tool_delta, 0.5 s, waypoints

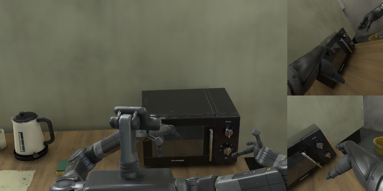R 396 858 1363, -60 50 63, 73 0 69, 96, tips 15 -12 123, 21 104 125, 4 106 125, -12 107 122, -28 104 102. L 75 812 1352, 31 90 31, -63 44 -64, 96, tips 15 12 123, 21 -106 124, 4 -106 125, -12 -107 122, -28 -104 102. Camera 1801, -1 39 92, 100 4 0

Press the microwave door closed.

done
